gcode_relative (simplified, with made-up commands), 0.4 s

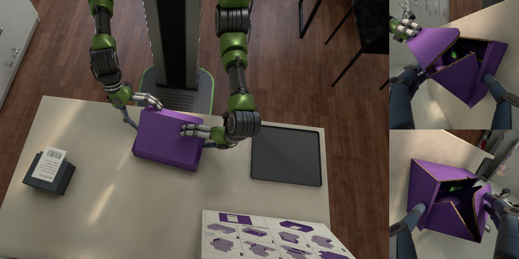R 461 -5 109, 32 79 -52, -42 61 67, 110, tips 0 -64 145, 12 62 147, -12 64 146. L 523 175 119, -9 -78 -62, 4 61 -79, 110, tips 0 65 145, 12 -62 147, -12 -62 146. Base. Camera 879 194 1034, -39 -3 -92, -12 99 2

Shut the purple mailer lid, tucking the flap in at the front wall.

T1 G91 G1 X4.4 Y11.4 Z-8.7 A-11.7 B-3.2 C-7.2 S95.3
T1 M100 (thumb) 0.0 1.0 0.6
T1 M100 (middle) 0.0 -0.9 -0.1
T2 G91 G1 X-2.8 Y-3.5 Z-3.2 A3.6 B-2.4 C-1.2 S93.5
T2 M100 (thumb) 0.0 -1.1 0.1
T2 M100 (index) 0.0 1.3 -0.3
